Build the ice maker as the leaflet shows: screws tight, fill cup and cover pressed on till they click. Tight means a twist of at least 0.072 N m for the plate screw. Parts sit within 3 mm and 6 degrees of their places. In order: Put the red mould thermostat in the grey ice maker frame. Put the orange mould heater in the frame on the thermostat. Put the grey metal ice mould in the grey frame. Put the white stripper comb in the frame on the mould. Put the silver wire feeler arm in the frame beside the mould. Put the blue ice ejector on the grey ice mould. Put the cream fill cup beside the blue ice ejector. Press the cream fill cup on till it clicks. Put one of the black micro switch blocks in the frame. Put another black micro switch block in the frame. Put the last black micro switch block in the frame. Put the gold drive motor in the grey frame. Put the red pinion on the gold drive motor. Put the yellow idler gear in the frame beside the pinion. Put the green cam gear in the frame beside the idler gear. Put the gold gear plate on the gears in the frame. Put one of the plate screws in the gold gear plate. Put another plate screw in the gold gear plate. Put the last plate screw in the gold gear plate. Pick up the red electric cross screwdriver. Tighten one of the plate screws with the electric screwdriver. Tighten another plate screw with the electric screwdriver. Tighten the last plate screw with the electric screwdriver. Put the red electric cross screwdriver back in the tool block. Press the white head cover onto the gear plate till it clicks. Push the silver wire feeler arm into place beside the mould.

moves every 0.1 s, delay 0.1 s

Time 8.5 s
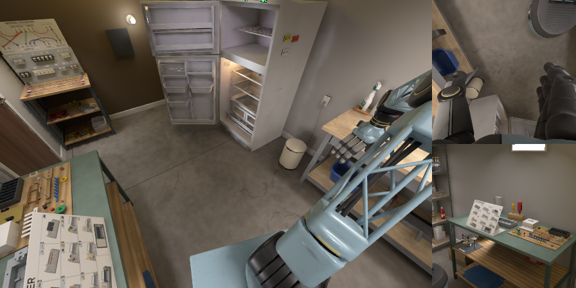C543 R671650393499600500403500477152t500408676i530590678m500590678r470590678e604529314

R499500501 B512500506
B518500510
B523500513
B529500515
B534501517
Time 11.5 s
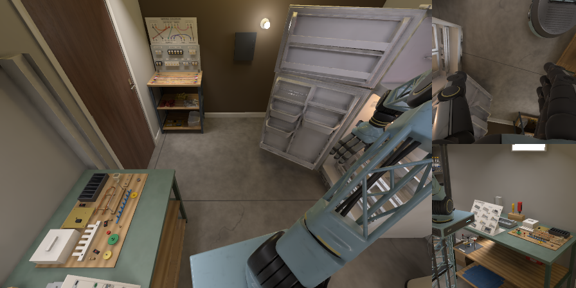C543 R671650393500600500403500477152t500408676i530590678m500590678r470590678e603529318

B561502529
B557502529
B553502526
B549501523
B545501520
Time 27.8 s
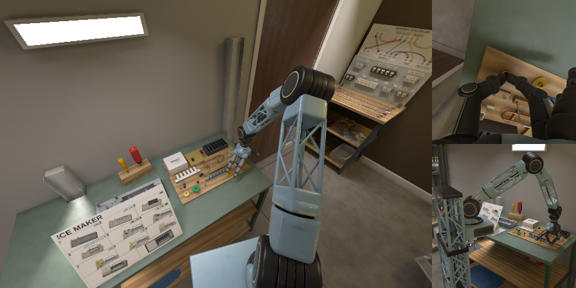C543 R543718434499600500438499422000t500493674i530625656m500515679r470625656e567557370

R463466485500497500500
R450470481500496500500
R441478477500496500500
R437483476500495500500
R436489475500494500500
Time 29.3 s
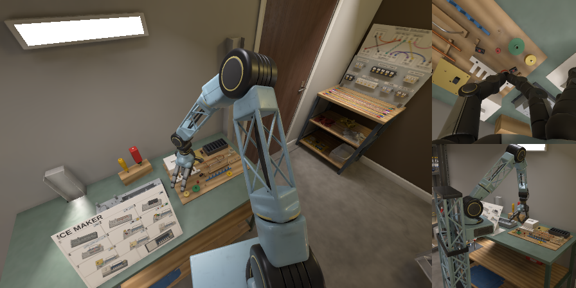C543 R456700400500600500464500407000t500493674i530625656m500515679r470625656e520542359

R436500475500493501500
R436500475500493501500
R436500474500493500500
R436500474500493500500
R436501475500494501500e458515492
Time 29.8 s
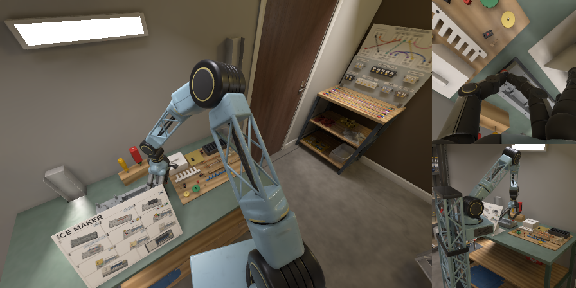C543 R423700387500600500476500403000t500493674i530625656m500515679r470625656e500548357

R437504475500495501500e458518492
R440507476500495501500
R448512479500496501500
R458514484501497501500
R470518488501498501500
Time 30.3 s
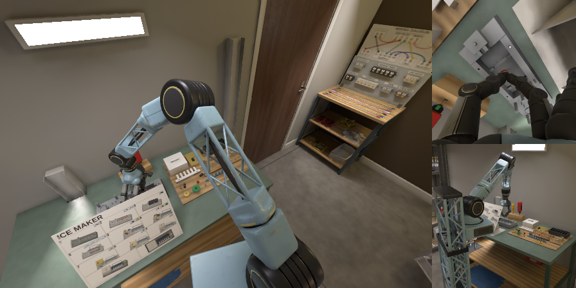C543 R394704375499600499484499401000t500493674i530625656m500515679r470625656e480558354

R479520492
R490520496500499500500
R496515498
R500510500
R500506501
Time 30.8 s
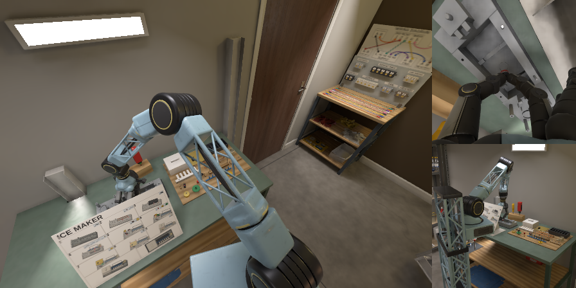C543 R386714372500600500486500401000t500493674i530625656m500515679r470625656e470567354

hold
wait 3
R501500500
hold
hold
R501499500
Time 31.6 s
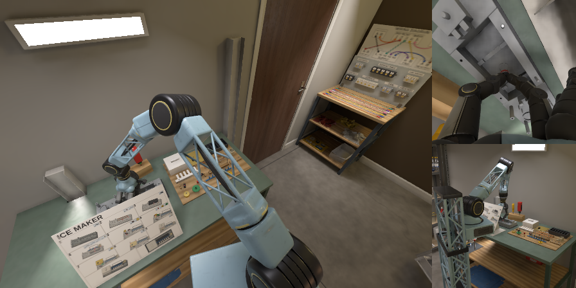C543 R386714372499600500486500401000t500493674i530625656m500515679r470625656e470568354

hold
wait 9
R500505501
R501510501
R501513501
R501511501
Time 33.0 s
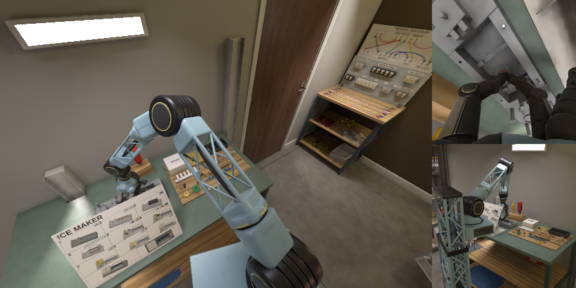C543 R386717373499600500486500401000t500493674i530625656m500515679r470625656e470569354

R500507500
R500504500
hold
hold
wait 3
R500500500
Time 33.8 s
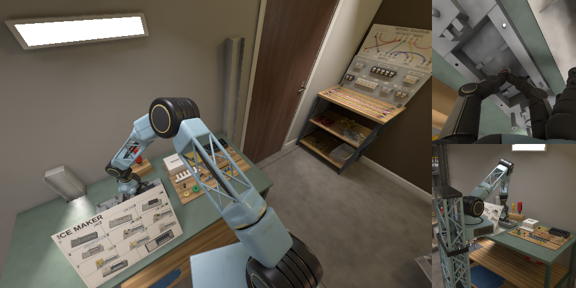C543 R386720373499600500486500401000t500493674i530625656m500515679r470625656e469571355

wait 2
R500501500500501499500
R501503499
R501505499
R501506500
R500504500
R500503500
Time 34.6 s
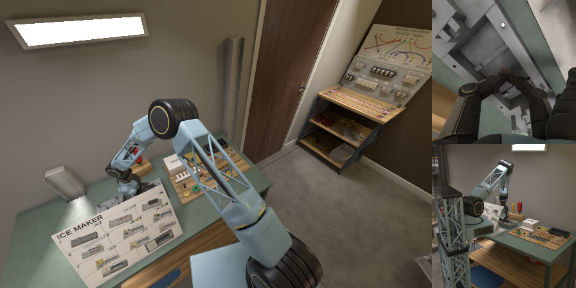C543 R386722373500600500485500401000t500493674i530625656m500515679r470625656e468572355

R500500500t500499500
Rt500497500
Rt500496500
Rm500492497
Rt500499499
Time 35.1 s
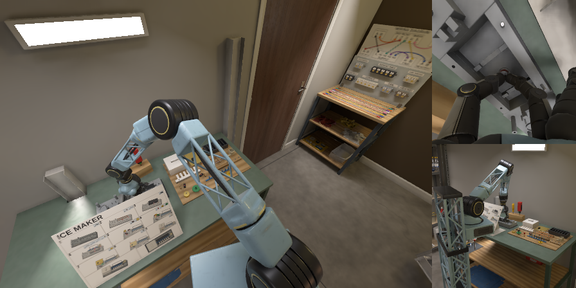C543 R386722373500600500485500401000t500490674i530625656m500512678r470625656e468572355

Rt500502499
Rm500504500
R501500501500500500500
Rt500502500m500504499
Rm500504500
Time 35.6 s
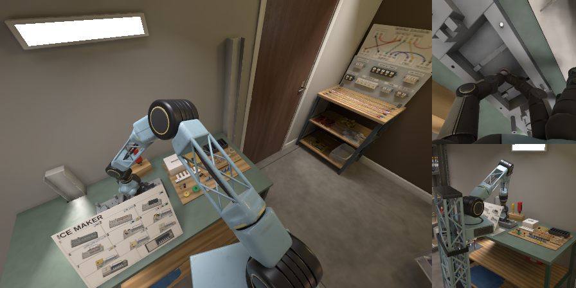C543 R386722373500600500485500401000t500490674i530625656m500513678r470625656e468572355

hold
Rm500502501
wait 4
R500499501
R500498502
R500495502
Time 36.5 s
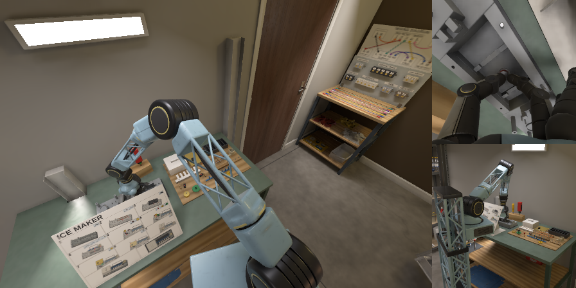C543 R386722373500600500485500401002t500491674i530625656m500517678r470625656e468572355

R501493500
R501493500
R500495500
R500497500
hold
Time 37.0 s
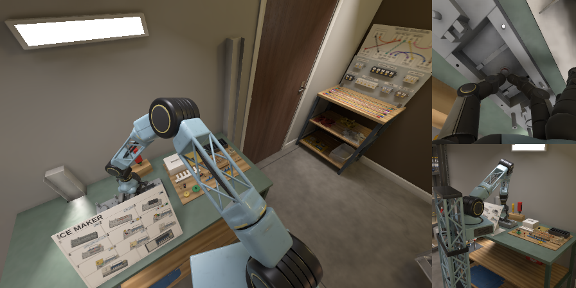C543 R386719373500600500485500401002t500491674i530625656m500517678r470625656e469571355

hold
hold
Rt500492502m500498500
hold
Rm500498500
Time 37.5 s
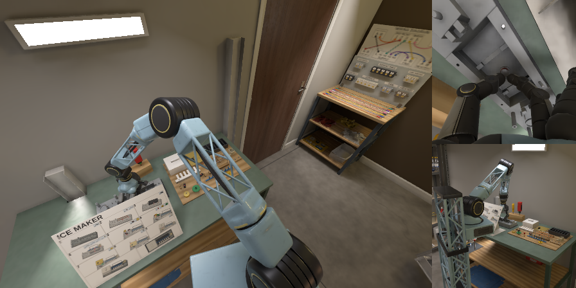C543 R386719373500600500485500401005t500487675i530625656m500516678r470625656e469571355

hold
hold
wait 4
R500503498
R500506495500499501500
R500507495
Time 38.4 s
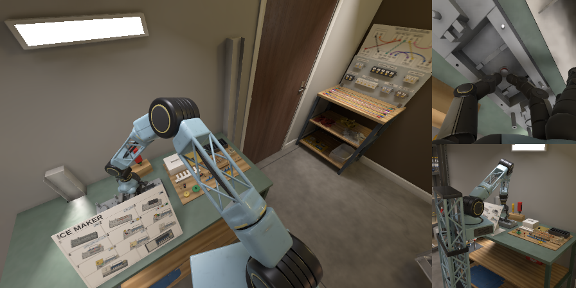C543 R386720373500600500485500401007t500484675i530625656m500515678r470625656e469571355

R500505498
hold
R500501500
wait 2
Rt500508498m500494499
hold
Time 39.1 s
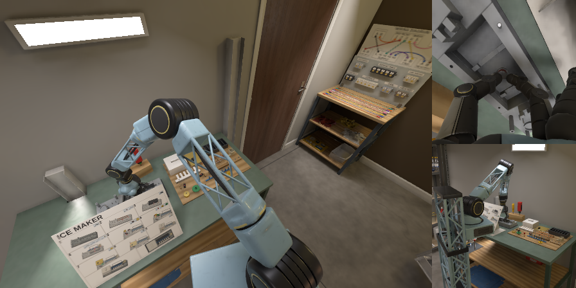C543 R386722372499600500486500401007t500484675i530625656m500515678r470625656e468572355

Rm500494499
hold
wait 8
R499500501
hold
R500500500
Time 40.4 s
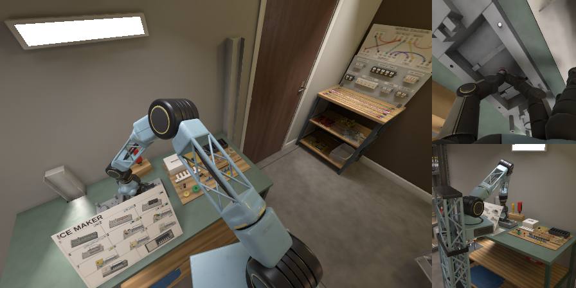C543 R386722372499600500486500401000t500490674i530625656m500510678r470625656e468572355

hold
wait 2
Rm500504501
hold
Rm500504500
Rt500501500
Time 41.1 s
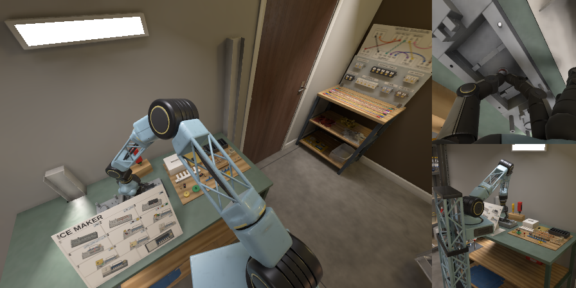C543 R386722372499600500486500401000t500491674i530625656m500514678r470625656e468572355

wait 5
R500499501
R500498502
R500495502
R501492500
R501492499
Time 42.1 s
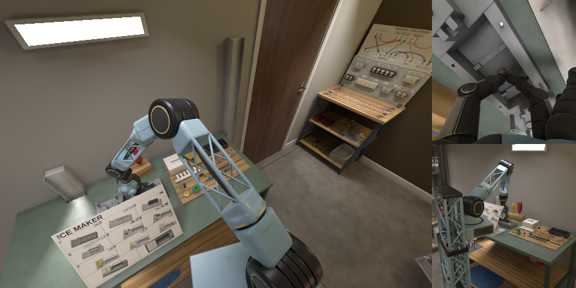C543 R386720372499600500486500401000t500491674i530625656m500515678r470625656e469571355

R500494500
hold
hold
hold
R501493500t500489502i500464522m500502500r500464522
